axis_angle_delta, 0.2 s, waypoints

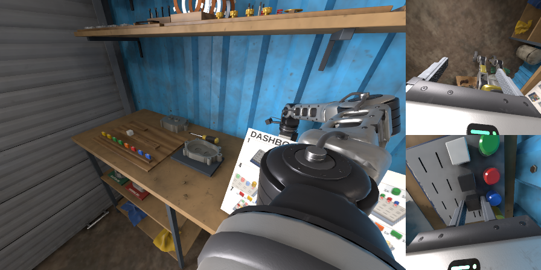R 75 -740 63, 0 0 -100, -2 -100 0, 33. L 340 301 354, 0 0 -100, 0 -100 0, 110. Base. Head -58 32. Camera 87 -76 507, 45 -72 -53, -85 -53 0

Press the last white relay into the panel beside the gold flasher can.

right position: 0.0 0.0 0.0; rotation: -0.17 0.91 0.37 0.1
left position: 0.0 0.0 0.0
head: 0.1 0.0
